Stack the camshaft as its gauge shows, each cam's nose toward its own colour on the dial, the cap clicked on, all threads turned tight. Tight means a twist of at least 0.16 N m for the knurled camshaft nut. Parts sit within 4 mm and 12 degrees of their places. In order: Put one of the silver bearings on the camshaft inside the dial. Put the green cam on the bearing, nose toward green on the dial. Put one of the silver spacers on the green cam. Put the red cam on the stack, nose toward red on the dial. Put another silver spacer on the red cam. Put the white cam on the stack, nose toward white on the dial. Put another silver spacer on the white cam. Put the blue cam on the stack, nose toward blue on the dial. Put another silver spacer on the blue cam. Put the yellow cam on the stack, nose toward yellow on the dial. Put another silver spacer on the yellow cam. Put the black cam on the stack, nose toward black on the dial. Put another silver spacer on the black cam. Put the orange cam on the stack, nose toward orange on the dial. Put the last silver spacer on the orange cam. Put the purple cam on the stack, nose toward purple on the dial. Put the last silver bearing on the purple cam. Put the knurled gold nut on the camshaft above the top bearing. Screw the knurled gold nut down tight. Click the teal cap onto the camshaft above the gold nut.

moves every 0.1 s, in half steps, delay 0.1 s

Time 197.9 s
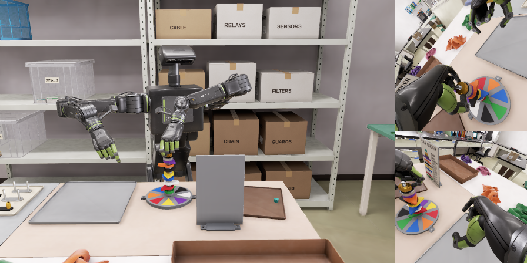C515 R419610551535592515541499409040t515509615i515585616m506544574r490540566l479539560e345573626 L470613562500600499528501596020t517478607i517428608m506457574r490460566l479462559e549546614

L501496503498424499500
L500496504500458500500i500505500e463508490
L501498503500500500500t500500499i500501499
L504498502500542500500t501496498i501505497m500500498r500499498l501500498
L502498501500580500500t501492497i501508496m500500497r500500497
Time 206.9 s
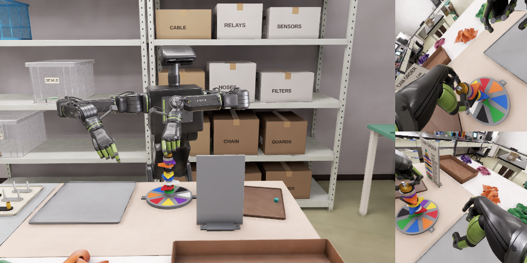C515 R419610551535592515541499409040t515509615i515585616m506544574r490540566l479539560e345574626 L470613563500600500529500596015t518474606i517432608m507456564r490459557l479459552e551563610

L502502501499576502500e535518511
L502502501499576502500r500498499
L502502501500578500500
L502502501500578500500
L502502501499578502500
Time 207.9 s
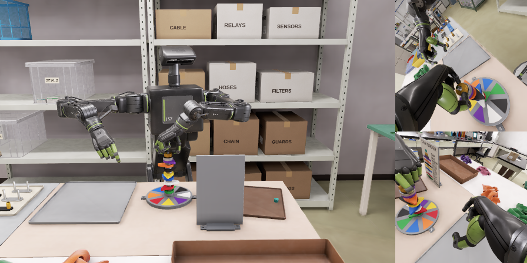C515 R419610551535592515541499409040t515509615i515585616m506544574r490540566l479539560e345574626 L470613563499600501600501490015t523474606i517433608m507455562r490457556l478459551e547577608

Lt494486494i503514493
R504496502
hold
hold
L504498497499510502500
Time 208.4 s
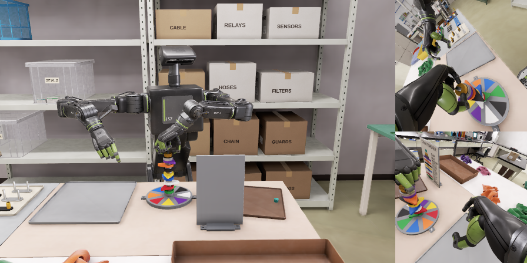C515 R419610551535592515541499409040t515509615i515585616m506544574r490540566l479539560e345574626 L470613563500600501599500514016t518475607i518433608m507455562r490457556l478459551e551575609

L504498497499520502500
L502498496499522502500
L503498499499520502500
L503498499498514499500
L503498499498506499500
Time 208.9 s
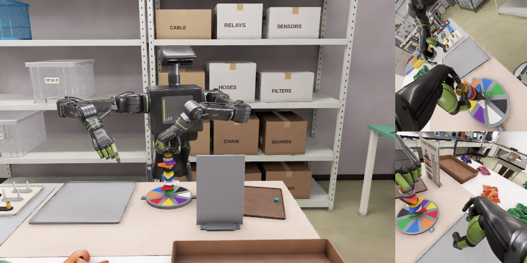C515 R419610551535592515541499409040t515509615i515585616m506544574r490540566l479539560e345574626 L470613563499600501600501499015t521475607i518433608m507455562r490457556l478459551e549577608

hold
hold
L503498499499510502500t495484493i503516492
L501498498500518500500e482494495
L501498498500516500500
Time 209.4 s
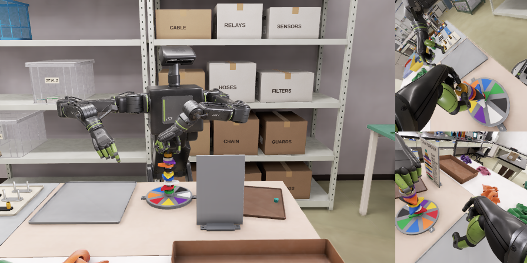C515 R419610551535592515541499409040t515509615i515585616m506544574r490540566l479539560e345574626 L470613563499600501600501493015t522475607i518433608m507455562r490457556l478459551e548577608

hold
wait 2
Lt497492497i501508497
L504496497t500501500i500501500
Lt500502500i500498500
L503494499t500505501i500496500
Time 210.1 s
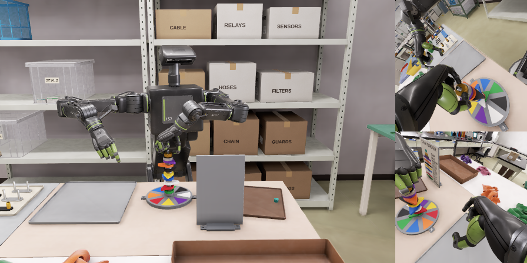C515 R419610551535592515541499409040t515509615i515585616m506544574r490540566l479539560e345574626 L469613563499600501599501488016t522475607i518433608m507455562r490457556l478459551e546576608

L503484499t498507501i499492500m500501503r500501502l500501501
L503476499t496505500m500501506r500503503l501503503
L498476481t495502499i498496499r500501505l500502505
L495480457m500500506r500501503l500501503
L497486440500498500500t498499499m500500506r500499505l500500502
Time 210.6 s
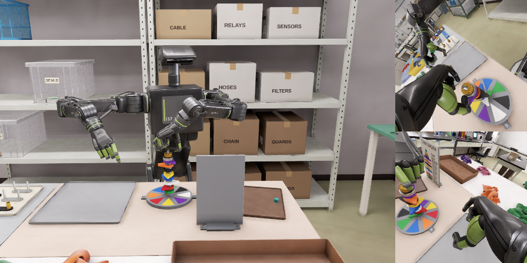C515 R419610551535592515541499409040t515509615i515585616m506544574r490540566l479539560e345574626 L469608558499600501599501488025t518481607i517426608m507456569r490459560l478461555e541573606

L500494430r500501505l500499503e423472492
L520504439498492499500t500495500i501505501m500500504r500501505l501500504e448474496
L557514464498482499500t500496500i501505500e521494507
L588526487497474501500i501505500e582514511
L601532500499472502500i500503500e601520518
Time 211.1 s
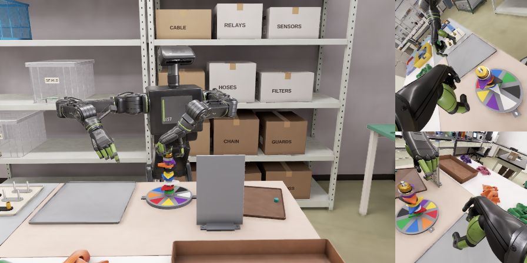C515 R419610551535592515541499409040t515509615i515585616m506544574r490540566l479539560e345574626 L479611545499600501600501500019t517477606i517430608m507456575r490460566l479461559e540571606

L598534506500472500500t500498500i500502500
L596534507500472500500t500497500
L593534508500472500500t500500499i500502499m500500499
L595532508500472500500t500499500i500501500e576516539
L597532508500472500500t500499499i500503499e569508540
